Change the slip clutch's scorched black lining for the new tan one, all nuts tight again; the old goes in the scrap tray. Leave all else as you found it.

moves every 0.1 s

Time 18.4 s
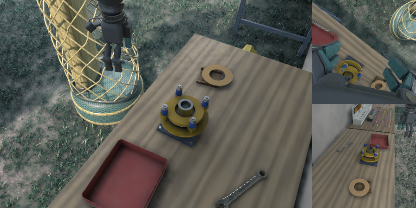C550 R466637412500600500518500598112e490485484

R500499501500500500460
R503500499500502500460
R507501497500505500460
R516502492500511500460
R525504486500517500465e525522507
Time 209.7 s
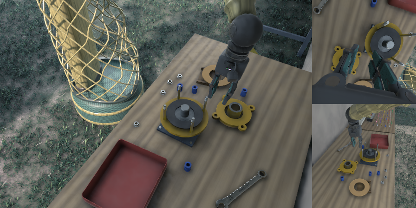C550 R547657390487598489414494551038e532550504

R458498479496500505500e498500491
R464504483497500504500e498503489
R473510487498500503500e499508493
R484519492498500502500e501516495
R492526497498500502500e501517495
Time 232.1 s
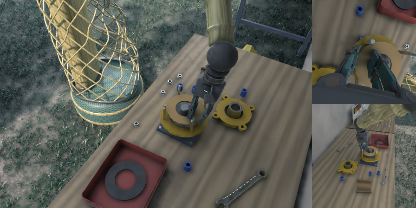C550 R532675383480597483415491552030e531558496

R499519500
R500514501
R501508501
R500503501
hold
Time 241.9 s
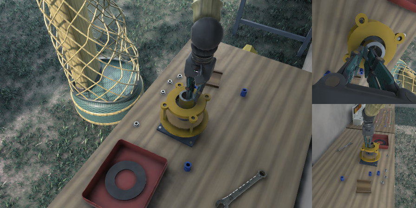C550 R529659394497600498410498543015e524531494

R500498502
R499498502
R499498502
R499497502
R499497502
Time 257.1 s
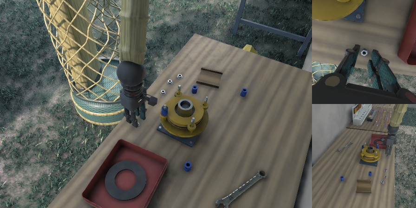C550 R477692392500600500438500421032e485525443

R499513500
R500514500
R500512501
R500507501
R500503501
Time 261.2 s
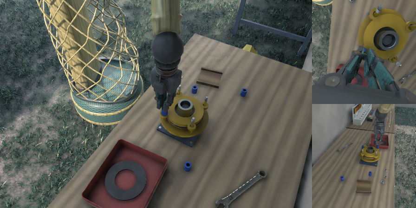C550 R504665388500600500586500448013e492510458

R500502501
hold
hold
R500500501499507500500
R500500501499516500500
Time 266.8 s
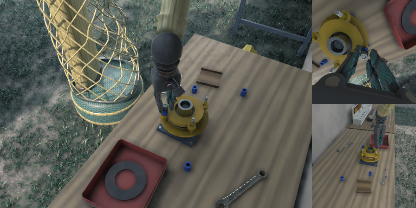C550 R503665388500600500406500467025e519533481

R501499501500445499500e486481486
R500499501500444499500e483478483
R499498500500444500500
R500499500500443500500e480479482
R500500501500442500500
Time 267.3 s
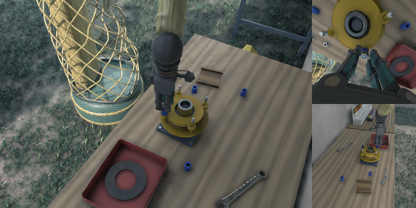C550 R504665388499600500481500402025e510523473

R500499501500442499500
R500498501500442499500
R500498501500442500500e471480476
R500499501500443500475
R500499500500461500500
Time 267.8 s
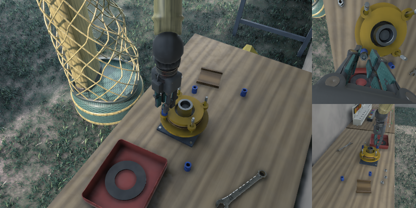C550 R504665388500600500578500437023e496512461

R500500500500484500500
hold
R500499501500502500500
R500499501500520500500
R500499501500543500500
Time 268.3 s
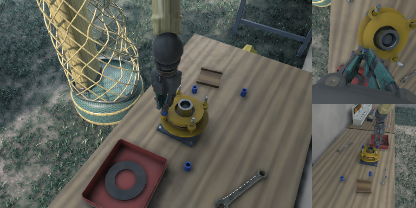C550 R504665388500600500580500440013e495512461

R500499501500556500500
R500499501500559501500
R500500501500559501500e528522524
R500500501500559501500
R499500501500558501500
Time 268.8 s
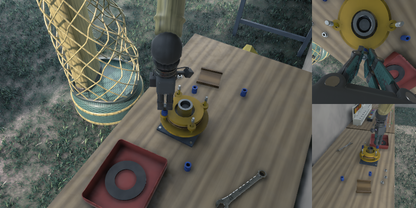C550 R504665388501600500485501401013e509522472

R499500501500556501500e521522520
R500500501500556501500
R500500501500556501500e517521516
R500500501500555501500
R500500501500554501500
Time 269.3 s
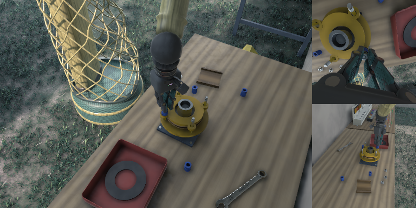C550 R504665388501600500411501453013e519533481

R500500501500553501500
R500500501501553501500
R500500501501553501500e507514508
R500500501500553501500
R499500501500553501500
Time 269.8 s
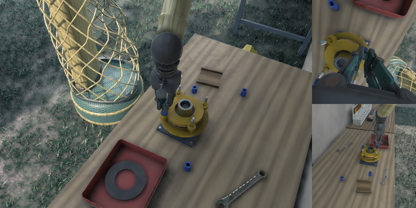C550 R504665388501600500418500557013e524542486

R500500501500554501500
R500500501500554501500
R500500501500553501500
R500500501500553501500
R500500501500553500500
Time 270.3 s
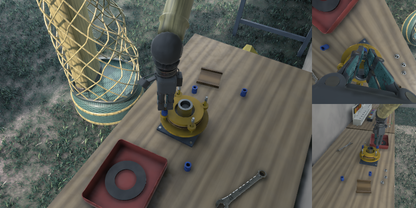C550 R504665388500600500503500600013e527549490

R500500500500552500500
R500500500501551501500
R500500500500551500500e502506503
R500500500500548500500
R500500500500530500500
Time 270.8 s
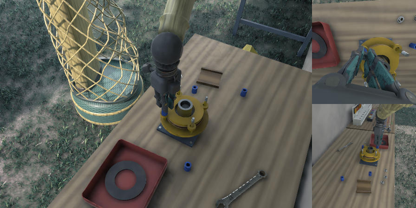C550 R504665388500600500582500557013e529553492

R500500501500511500500
hold
hold
R500500500500500500512
hold
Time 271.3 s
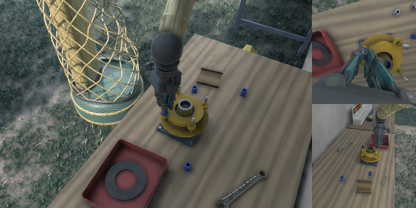C550 R504665388500600500587500549016e529554492

hold
R499499501
R499499501500496500500
R500499501500479500500
R500499501500460500500
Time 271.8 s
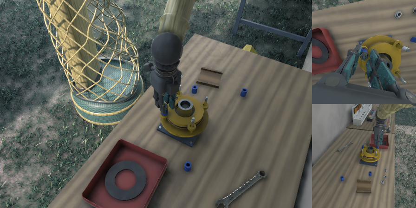C550 R504666388500600500580500559025e529553492

R500499500500451500500
R499499500500449500500
R500499501500449500500
R500499501500448499500
R500499501500447499500e495487493
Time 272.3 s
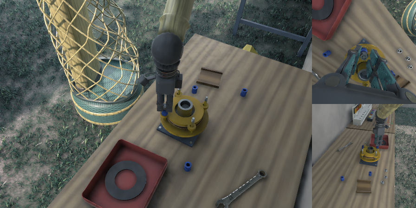C550 R504666388500600500500500600025e527549490

R499499500500446500500
R500499500500447500500
R500500501500447500500
R500499501500447499500e493485492
R500499501500447499500
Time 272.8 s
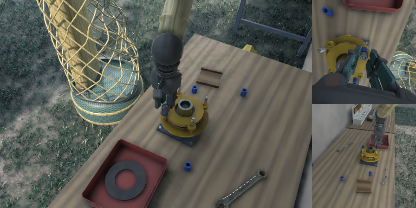C550 R504666388500600501416500554025e524542486

R500499501500447499500
R500499501500446500500
R500499501499446500500e490482489
R500499501500447500500
R499499501500447499500
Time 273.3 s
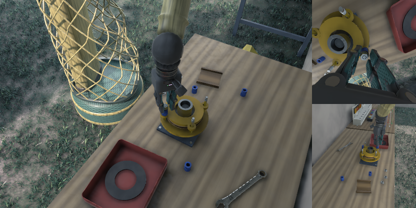C550 R504666388500600500409500459025e519534481

R500499500500447499500
R500499500500446500500
R500499501500444500500e483479484
R500499501500443500500
R500498500500442499500
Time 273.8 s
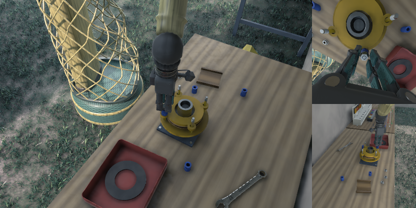C550 R504666388500600500477500403025e511524473

R500499501500441499500e475478478
R500499501500441500500
R500499501500442500500e472481477
R500499501500447500475
R500499500500468500500
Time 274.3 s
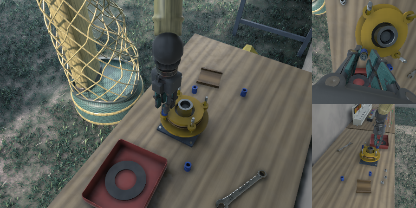C550 R504666388500600500575500434025e497513462

R500499500500489500500
hold
R500499501500506500500
R500499501500527500500
R500499501500548500500
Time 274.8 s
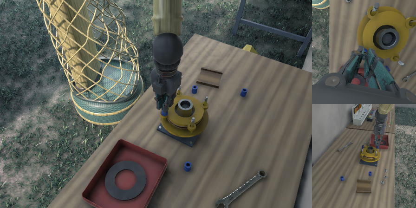C550 R504666388500600500582500442013e498514463

R500499501500558501500e527518522
R500499501500559501500
R500500501500559501500
R500500501500558501500
R500500501499557501500
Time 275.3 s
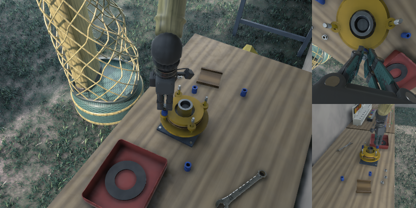C550 R504666388501600501479501402013e512524474

R499500501500556501500e518520518
R499500501500555501500
R499500501500554501500
R500500501500553501500
R500500501500553501500e511518512
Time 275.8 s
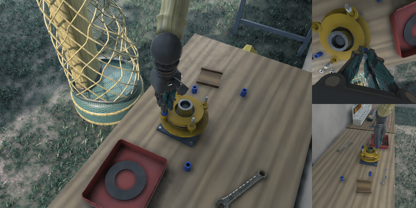C550 R504666388501600500406501466013e520535482

R500500501500554501500
R499500501500554501500
R500500501501553501500
R500500501501553501500
R500500501500553501500e506513507
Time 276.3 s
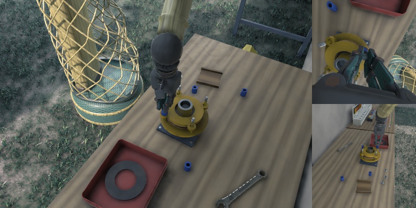C550 R504666388501600500420500560013e525544487

R500500501500553501500
R500500501500553501500
R499500501500553501500
R500500501500554500500
R500500501500553500500
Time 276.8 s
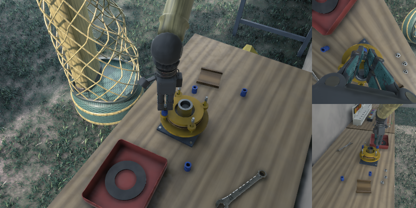C550 R504666388500600500507500600013e527550491

R500500500500552501500
R500500500500551501500
R500500500500551500500
R500500500500545500500
R500500500500526500500
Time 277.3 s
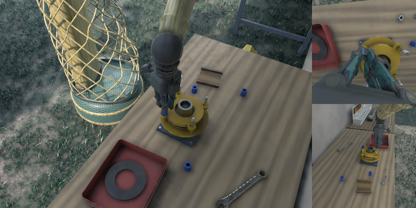C550 R504666388500600500584500555013e529555493

hold
R500500500500501500500
hold
hold
R500500500500500500512
hold
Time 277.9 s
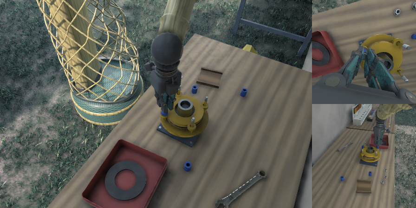C550 R504666388500600500587500548014e529555493

hold
R499499501
R499499501500494500500
R500499501500475500500
R500499501500457500500
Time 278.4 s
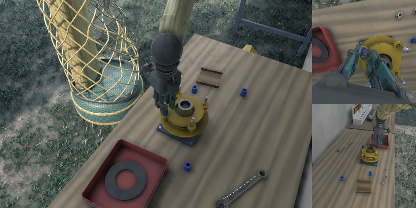C550 R504666388500600500583500555025e529555492

R500499501500450500500e497489496
R500499501500449500500
R499499500500448500500
R500499501500447499500
R500500501500447499500
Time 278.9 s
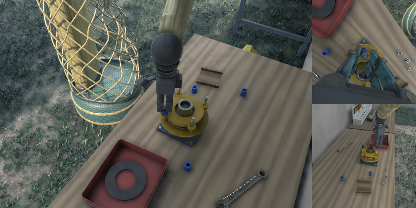C550 R504666388500600500495500600025e527549490

R500499500500447500500
R500499500500447500500
R500499501500447500500
R499499501500447500500e493485491
R500499501500447499500
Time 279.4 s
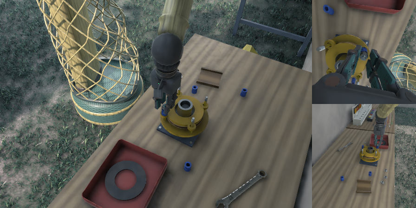C550 R504666388500600500414500551025e524543487

R500499501500446499500
R500499501500447500500
R500499501500447500500
R500499501500447500500
R500499500500447499500e488481487
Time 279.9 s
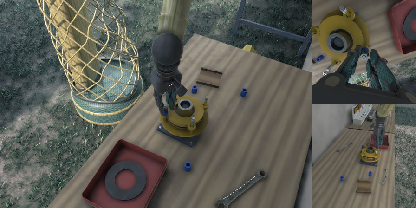C550 R504666388500600500410500456025e520535482

R500499500500446499500
R500499500500445499500
R499499501500444500500e484480485
R500499501500444500500
R500499501500444500500
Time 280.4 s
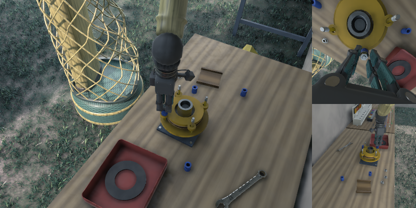C550 R504666388500600500491500400025e512525474

R500499501500443499500e477478480
R500499501500442499500
R500499501500442500500e472479477
R500499501500449500475
R500498500500470500500
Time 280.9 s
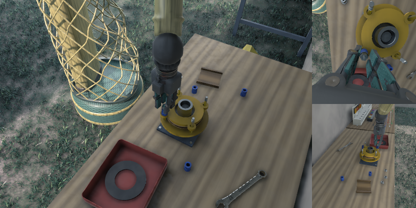C550 R504666388500600500576500435025e498514463

hold
R500499501
R500499501500508500500
R500499501500529500500
R500499501500549500500
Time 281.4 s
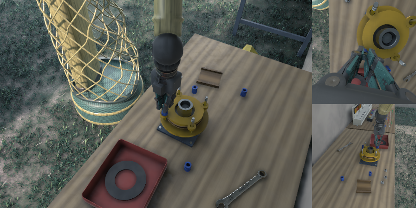C550 R504666388500600500581500441013e500515464

R500499501500558500500
R500499501500559501500
R500499501500557501500e525522523
R500499501500556501500
R499499501500556501500
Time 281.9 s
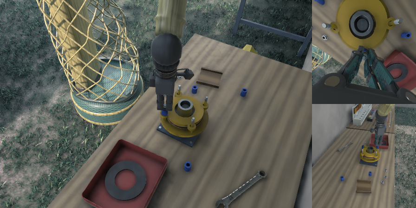C550 R504666388501600500479501402013e513526475

R499499501500556502500e518522517
R499499501500555502500
R500499501500553501500
R500499501500553501500
R500499501500553501500
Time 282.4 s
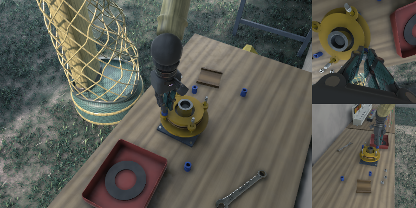C550 R504666388500600501406501466013e521536482

R499499501500554501500e509515511
R499499501500554501500
R499499501500553501500
R500499501500553501500
R500499501500553501500
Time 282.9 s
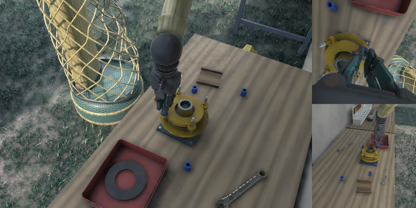C550 R504666388501600500420501560013e525544487

R500499501500554501500
R500499501500553501500
R500499501500552501500e503508504
R500499501500552501500
R499499500500551501500
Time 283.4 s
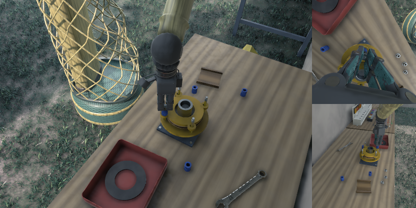C550 R504666388500600500506500600013e527550490

R499499500500551501500
R500499501500551500500
R500499501500551500500
R500499500500546500500
R500499500500528500500
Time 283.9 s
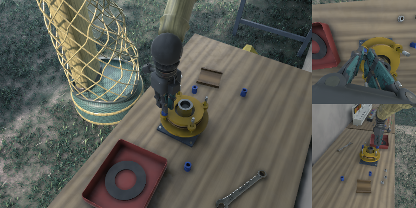C550 R504666388500600500578500562013e529555493

R500499500500510500500
hold
hold
R500499500500500500512
hold
